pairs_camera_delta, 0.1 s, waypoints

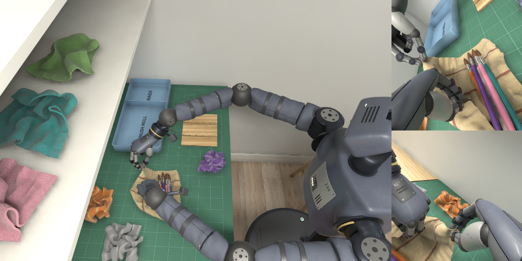R -215 141 1105, -12 86 50, -89 13 -45, 0, tips 16 42 123, 23 55 125, 6 55 124, -10 42 58, -22 41 52. L -176 268 1101, -17 66 73, 30 74 -60, 0, tips 16 -41 123, 23 -54 125, 6 -52 124, -10 -41 59, -21 -40 54. Base. Camera 1840, 0 -63 -78

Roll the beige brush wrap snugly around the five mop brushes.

R: position x=+0 y=+0 z=-1 grip=+1 thumb thumb_x=+0 thumb_y=+1 thumb_z=+0 index index_x=+0 index_y=-1 index_z=-1 middle middle_x=+0 middle_y=-1 middle_z=+0 ring ring_x=+0 ring_y=+0 ring_z=+1 little little_x=+0 little_y=-1 little_z=+0 | L: position x=-2 y=-1 z=-4 thumb thumb_x=-1 thumb_y=+0 thumb_z=+2 index index_x=+0 index_y=+2 index_z=+1 middle middle_x=+0 middle_y=+1 middle_z=+1 ring ring_x=+0 ring_y=+1 ring_z=+7 little little_x=+0 little_y=+1 little_z=+6 | base forward=+0 left=+0 turn_left=-0.1
